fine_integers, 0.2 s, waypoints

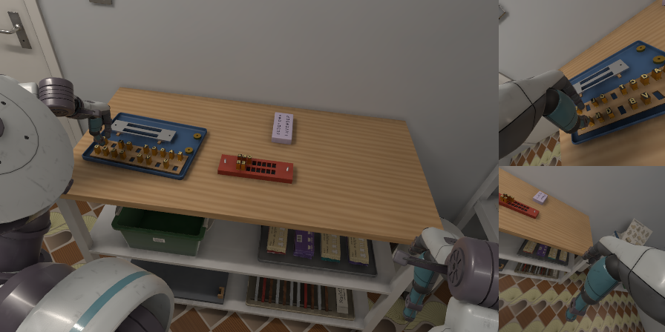R 469 -595 237, 0 0 -100, 100 0 0, 119, tips 21 -13 152, 30 130 154, 6 130 155. L 630 357 84, 0 -1 -100, -95 -32 0, 7, tips 22 -39 153, 23 -78 155, 8 -55 93. Base. Camera 20 -418 831, 67 27 -69, 43 -90 6
46876,-59546,23734,-22210,-22216,-41,11900,2130,-1350,15194,2994,12959,15360,575,13026,15451,63027,35722,8417,25488,-18293,75,707,2162,-3873,15296,2345,-7759,15489,836,-5482,9259,0,0,0

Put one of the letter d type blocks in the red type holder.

46909,-59557,23732,-22210,-22221,-3,11900,2126,-1344,15195,2996,12954,15362,572,13023,15453,61619,39076,6366,25483,-18280,68,658,2176,-3915,15303,2353,-7708,15488,856,-5475,9200,8,28,4
